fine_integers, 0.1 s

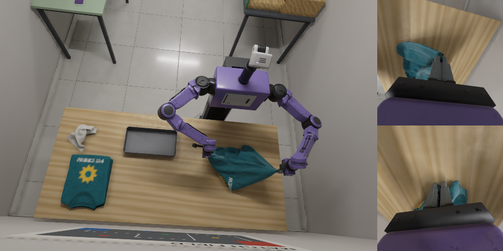R 433 -169 928, 6 0 -100, -100 -1 -6, 9. L 548 292 1101, 6 0 -100, 100 1 6, 5. Base. Camera 851 -409 2479, -38 7 -92, -5 99 10
43323,-16868,92826,-22023,21779,-614,888,54805,29151,110076,21815,22036,593,458,0,0,0

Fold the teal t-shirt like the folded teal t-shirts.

44833,-17344,98154,-21839,21608,-1077,51,55306,29873,111802,21603,21819,1079,572,15,0,5
